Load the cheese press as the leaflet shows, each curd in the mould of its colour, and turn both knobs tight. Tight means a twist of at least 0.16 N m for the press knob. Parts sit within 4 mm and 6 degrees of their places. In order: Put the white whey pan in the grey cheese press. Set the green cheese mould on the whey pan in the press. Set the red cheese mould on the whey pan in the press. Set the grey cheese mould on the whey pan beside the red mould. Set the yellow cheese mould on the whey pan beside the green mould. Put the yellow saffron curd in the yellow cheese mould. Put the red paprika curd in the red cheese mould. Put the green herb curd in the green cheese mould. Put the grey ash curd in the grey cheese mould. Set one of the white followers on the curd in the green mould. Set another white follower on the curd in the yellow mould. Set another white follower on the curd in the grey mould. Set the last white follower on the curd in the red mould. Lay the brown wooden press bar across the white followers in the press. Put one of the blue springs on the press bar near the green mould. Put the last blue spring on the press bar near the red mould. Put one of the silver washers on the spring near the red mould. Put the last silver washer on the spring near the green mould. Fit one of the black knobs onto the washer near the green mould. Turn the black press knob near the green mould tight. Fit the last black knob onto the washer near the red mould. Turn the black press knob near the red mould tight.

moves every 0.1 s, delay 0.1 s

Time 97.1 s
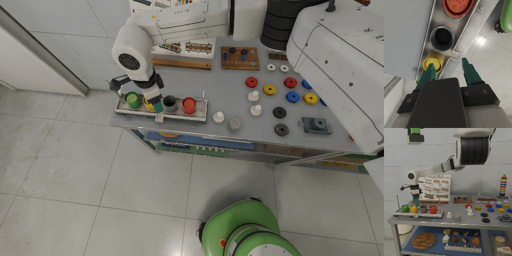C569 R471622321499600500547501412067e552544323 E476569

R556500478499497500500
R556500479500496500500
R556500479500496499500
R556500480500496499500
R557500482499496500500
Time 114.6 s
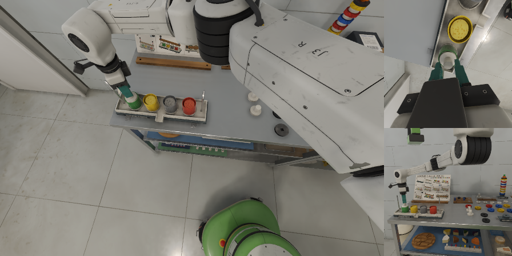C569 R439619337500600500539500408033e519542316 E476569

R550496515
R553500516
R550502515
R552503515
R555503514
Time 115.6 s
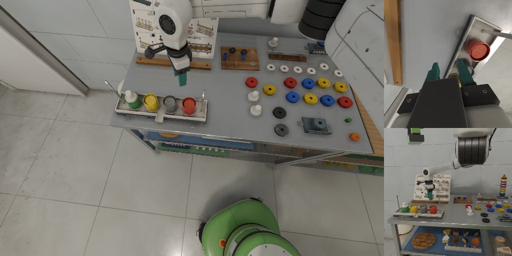C569 R491620351499600500539500408046e567540323 E476569

R558503506
R558503503
R558503501e548501482
R559503499
R559503496
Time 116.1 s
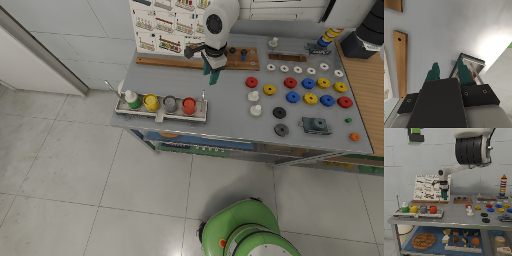C569 R522621353499600500539500408046e592539316 E476569

R558503494
R557503493
R557505493
R557506492
R554510492
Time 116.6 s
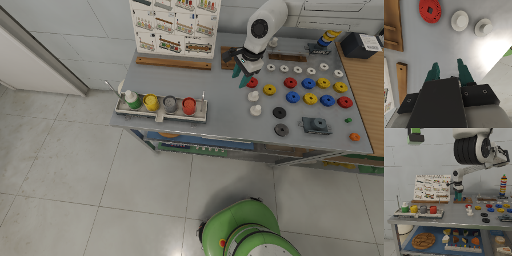C569 R552623350500600500539500408046e615538303 E476569

R548514493
R534518495
R519518498
R507512499
hold
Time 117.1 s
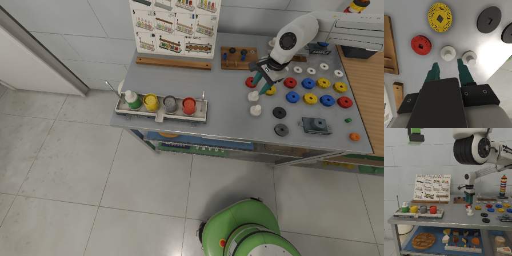C569 R573631347500600500539500408046e625540292 E476569

hold
hold
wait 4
R499509501
R500518501
R500523500
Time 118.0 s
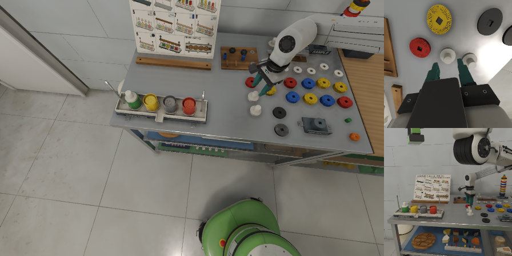C569 R573633347500600500539500408046e625541292 E476569

R500521500500500500470
R500514500
R500507500
hold
hold
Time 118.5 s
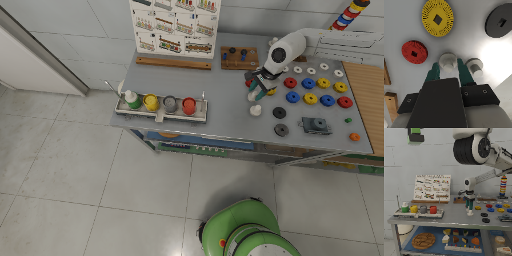C569 R573642347500600500539500408046e623547292 E476569

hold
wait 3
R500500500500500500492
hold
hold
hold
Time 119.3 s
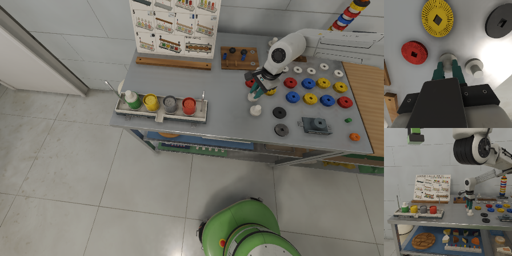C569 R573642347500600500539500408022e623547293 E476569

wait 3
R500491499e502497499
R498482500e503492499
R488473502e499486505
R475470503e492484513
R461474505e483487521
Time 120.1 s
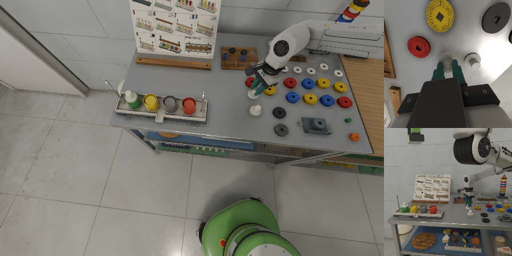C569 R570635348500600500539500408023e624544293 E476569

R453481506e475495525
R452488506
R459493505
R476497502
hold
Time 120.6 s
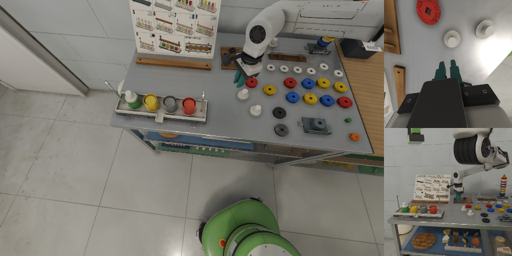C569 R548627351500600500539500408015e612540304 E476569

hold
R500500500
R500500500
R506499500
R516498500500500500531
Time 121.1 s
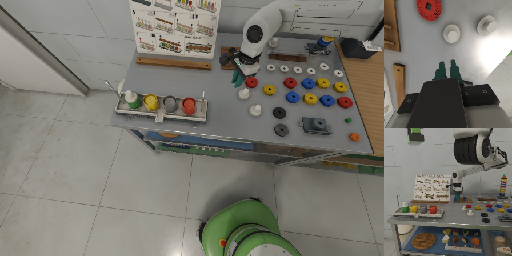C569 R548627351500600500539500408015e612540305 E476569

R528501500
R537506501
R532512501
R519515500
R507512500
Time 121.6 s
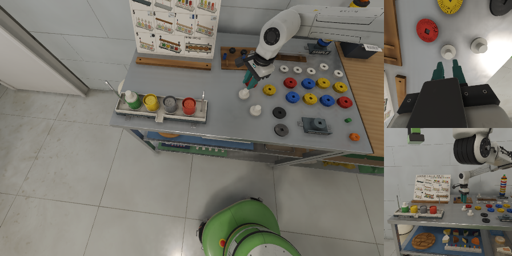C569 R562631351500600500539500408033e619542298 E476569

R502505500
hold
hold
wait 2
R500509500
R500518501
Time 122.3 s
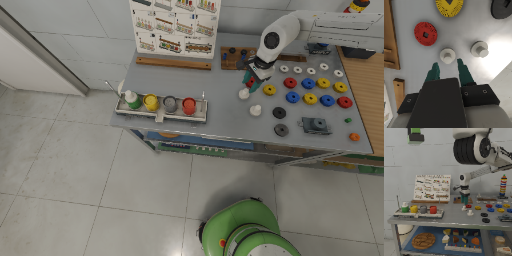C569 R563632351500600500539500408046e619542298 E476569

R500523500
R500521500500500500470
R500515500
R500507500
hold
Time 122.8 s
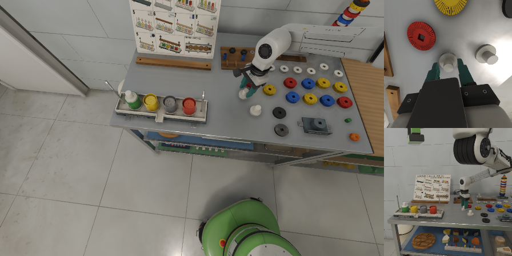C569 R563642351500600500539500408046e617548299 E476569

hold
hold
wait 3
R500500500500500500492
hold
hold
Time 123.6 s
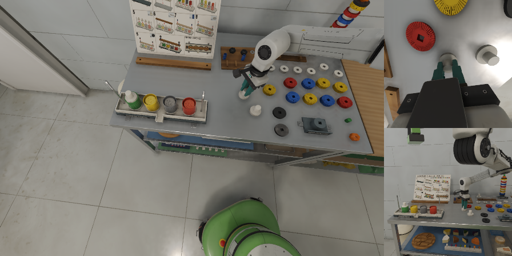C569 R563643351500600500539500408023e616548299 E476569

R499491499
R498481499
R494467499
R486458498
R471460496e494479510
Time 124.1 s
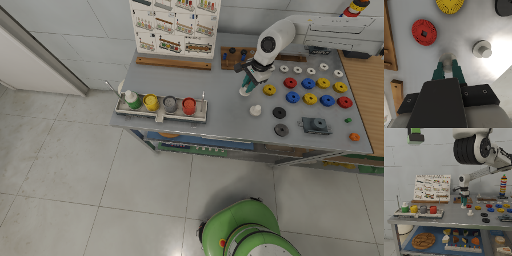C569 R560630351500600500539500408023e618541300 E476569

R458469493e484487516
R450480491e475493521
R447488491e469498523
R445494490
R445496491
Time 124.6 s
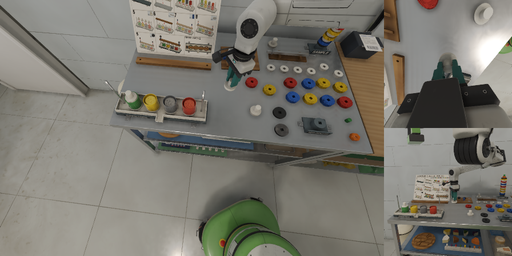C569 R538621347500600500539500408023e609537308 E476569

R446496490
R446496490
R445496491
R445497491
R445497490
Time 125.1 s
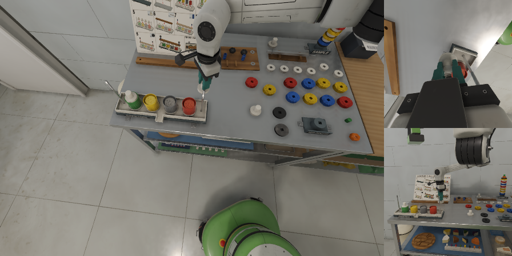C569 R509619342500600500539500408023e588538318 E476569

R445496490
R445496491
R445496491
R446497491
R447498491
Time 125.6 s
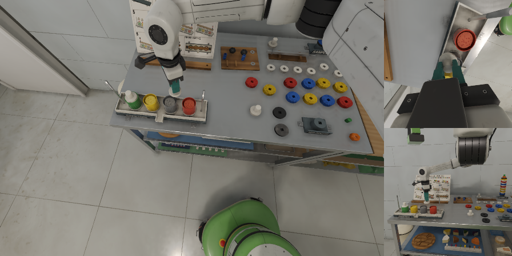C569 R480617337500600499539499408023e562539324 E476569

R448501491
R452505491
R466509493
R480511496
R492508499
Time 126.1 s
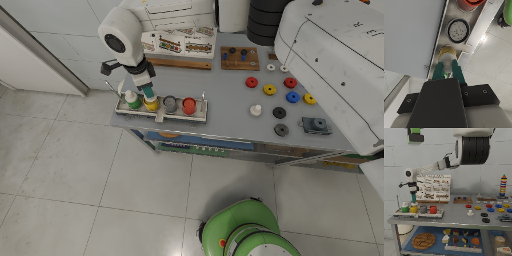C569 R457620333500600499539499408023e536542321 E476569

hold
hold
R500499500
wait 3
R501499500
hold
hold
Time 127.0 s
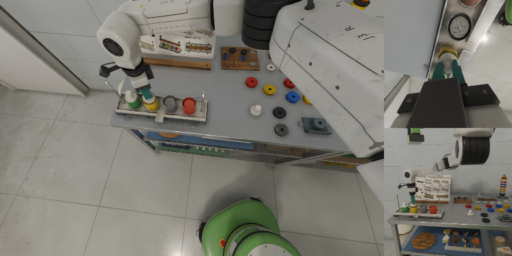C569 R456621333500600500539500408023e536542321 E476569

hold
R500500500
R500503500
R500505500
R500506500
R500505500
R500505500
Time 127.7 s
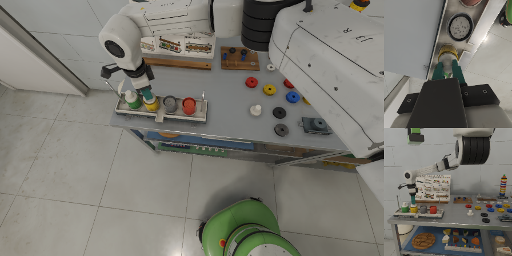C569 R456623334500600500539500408023e536543321 E476569

R500505500500500500510
hold
R500501499
hold
hold
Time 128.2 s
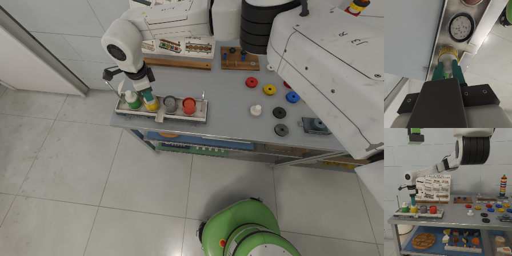C569 R456625334500600500539500408023e535544321 E476569

hold
hold
hold
R500491500
R502483501e505495502
R511481506
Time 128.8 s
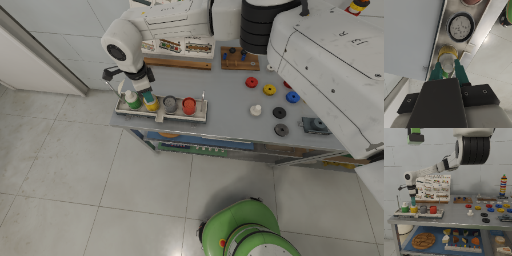C569 R456624333500600500539500408033e535544321 E476569

R523486512500500500513
R537491519
R547497524
R549500525
R547501523
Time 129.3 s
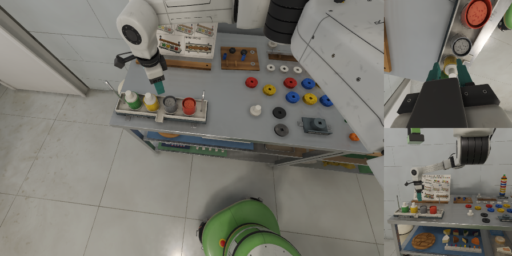C569 R471618341500600500539500408045e549541323 E476569

R548503521
R552504521500500499500
R555503518
R557503515
R558504510
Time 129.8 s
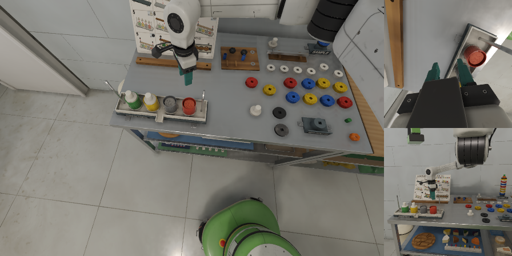C569 R497619352500600500539500408046e571540322 E476569

R558504505
R558503498
R558503492
R556503486
R555503481e548500472
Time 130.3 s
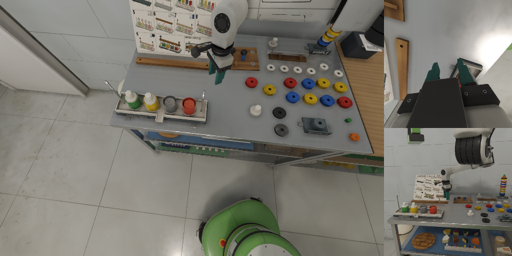C569 R527621353500600500539500408046e596539314 E476569

R553504475
R551504471
R549504470
R549506470
R547510472
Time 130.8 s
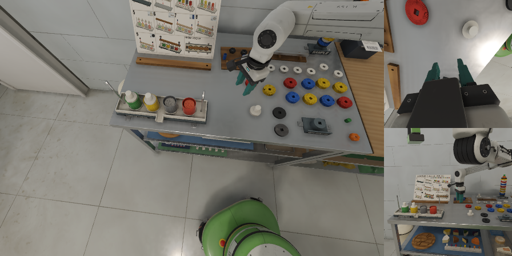C569 R555624340500600500539500408046e620538298 E476569

R542514475
R529517482
R516517489
R507512496
hold
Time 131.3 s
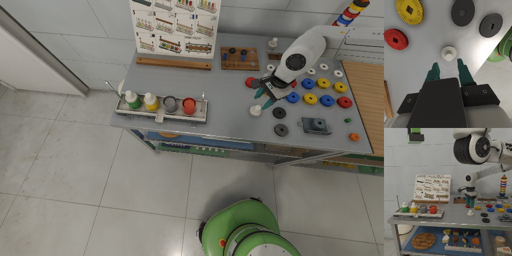C569 R573632329500600500539500408046e633539283 E476569

hold
hold
R500504500
R500510499
R499517499
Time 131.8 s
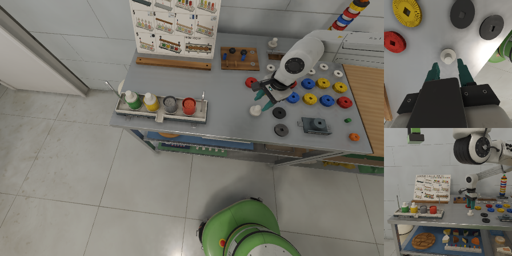C569 R573633329500600500539500408046e632539283 E476569

R500520500e498515499
R500518500
R500513500500500500471
R500507500
R500504500
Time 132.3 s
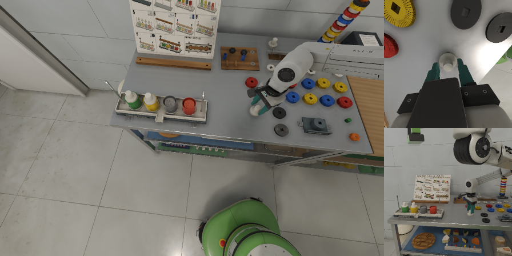C569 R573642329500600500539500408046e631545283 E476569

hold
hold
R500500500
hold
hold
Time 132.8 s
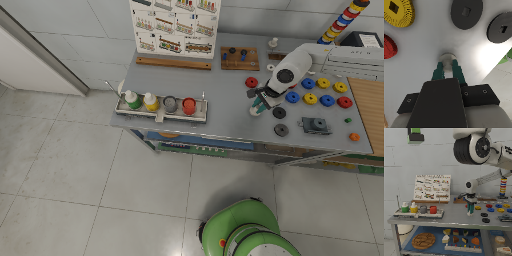C569 R573642329500600500539500408023e631546283 E476569

hold
R500500500500500500492
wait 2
R500491500
R499480500
R492465501
R483457504
R468461507
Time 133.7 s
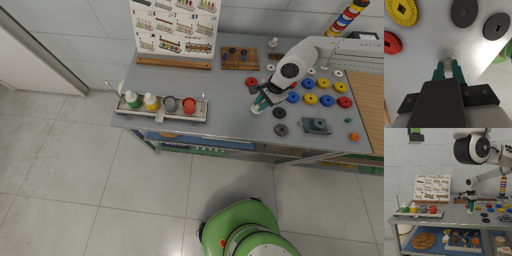C569 R572635329500600500539500408022e632541284 E476569

R456471509e478493529
R447483511
R444490512
R444495512
R444497512
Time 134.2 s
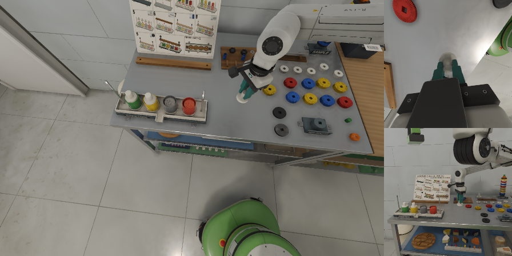C569 R549621334500600499539499408022e619537299 E476569

R444498511
R443497510
R443496508
R443497507
R443496505
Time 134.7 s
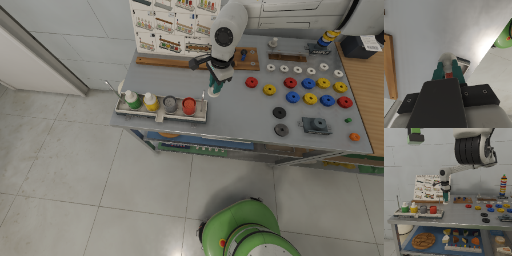C569 R520620339501600499539499408022e595539315 E476569

R443496503
R446495498
R452495494e459505507
R465496491e470504504
R476498490
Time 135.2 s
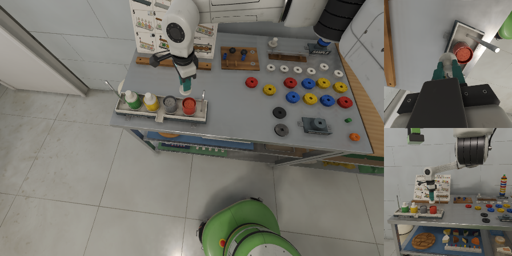C569 R492618340501600499539499408022e570540323 E476569

R478499485
R474501480
R477508482
R486513489
R494510496
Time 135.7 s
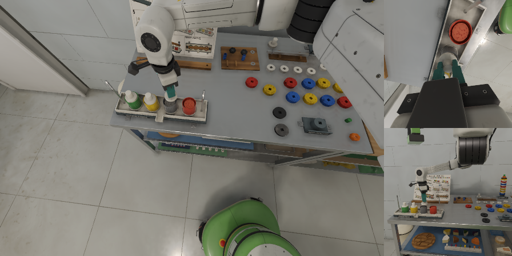C569 R478619332500600500540500408022e558542324 E476569

hold
hold
hold
R501500500
R501503499
R501505499
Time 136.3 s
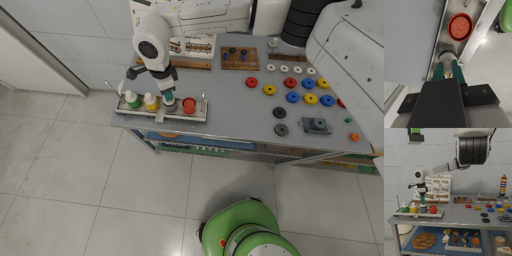C569 R477621331500600500539500408022e557543323 E476569

R500506500
R500505501
R500505500
R500504500500500500510
R500503499
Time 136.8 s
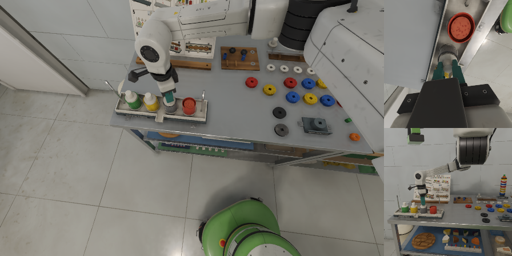C569 R477624331500600500539500408022e556545323 E476569

hold
hold
hold
hold
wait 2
R500493500
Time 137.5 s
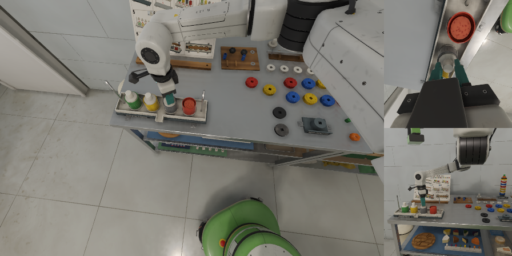C569 R477625331500600500539500408032e556545323 E476569

R500485500
R500475500
R501469500
R500472500
R500480500
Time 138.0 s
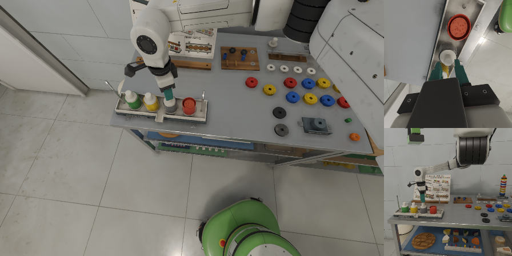C569 R477616331500600500539500408032e557540324 E476569

R500490500
R500496500
hold
hold
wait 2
B503497500
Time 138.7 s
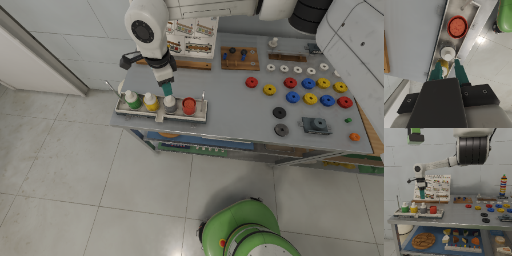C569 R477611331500600500539500408032e558537324 E476569

B510491500
B516484500
B522478500
B527473501
B530470501
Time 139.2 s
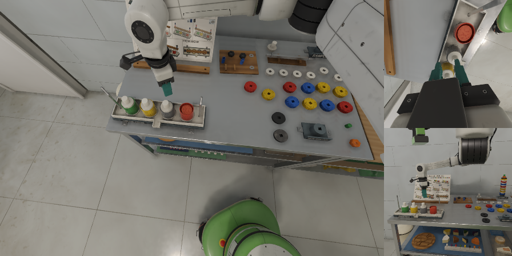C569 R476612327500600500539500408032e557539320 E476569

B533468501
B534467501
B533467501
B531469500
B529472500
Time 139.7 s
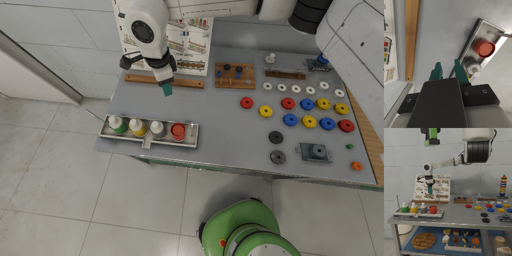C569 R477607333500600500540500408032e558533326 E476569

B525476501
B519482501
B512488500
B505494500
hold
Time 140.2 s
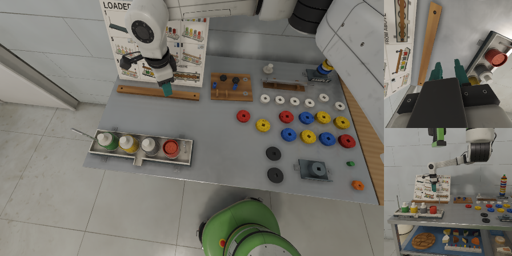C569 R475608330500600499540499408032e556534324 E476569

R500499499
hold
hold
hold
R508501503
R518502508500501500513
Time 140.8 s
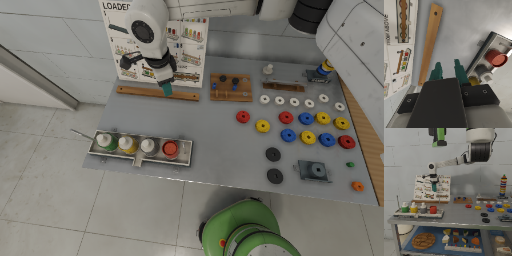C569 R477605331500600500539500408032e558531324 E476569

R532503515500502500500
R543504520500503500500
R550505523500503500500
R551505523500503500500
R551506523500503500500
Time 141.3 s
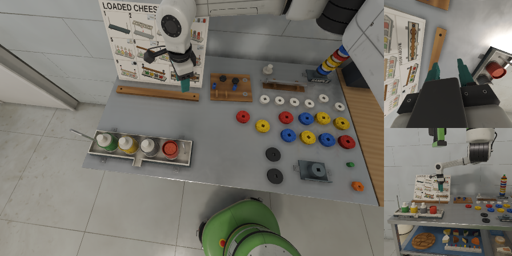C569 R494607339500600500536500407045e573531322 E476569

R551506524500504500500
R551505524500504500500
R551505523500503500500
R552505523500503500500
R552506524500503500500e529505485
